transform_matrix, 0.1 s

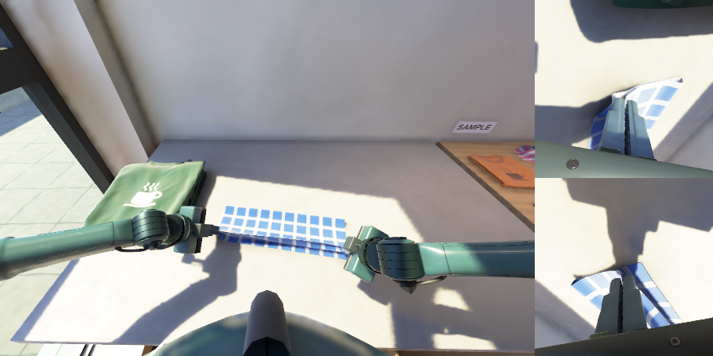R 400 -218 831, 55 4 -83, -74 50 -46, 2. L 463 156 829, 51 -38 -77, 82 -8 57, 2. Base. Head 0 41. Camera 113 0 1340, 75 0 -66, 0 -100 0
right matrix: -0.395 -0.736 0.550 0.400 -0.867 0.497 0.042 -0.218 -0.304 -0.460 -0.834 0.831; gripper: 0.002
left matrix: 0.277 0.816 0.507 0.463 0.921 -0.076 -0.382 0.156 -0.273 0.573 -0.773 0.829; gripper: 0.002
base: 0.000 0.000 0.000
head: -0.001 0.722

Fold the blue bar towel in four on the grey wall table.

right matrix: -0.410 -0.759 0.506 0.391 -0.869 0.493 0.035 -0.217 -0.276 -0.425 -0.862 0.830; gripper: 0.000
left matrix: 0.277 0.816 0.507 0.460 0.921 -0.076 -0.381 0.157 -0.273 0.573 -0.773 0.829; gripper: 0.006
head: -0.001 0.723
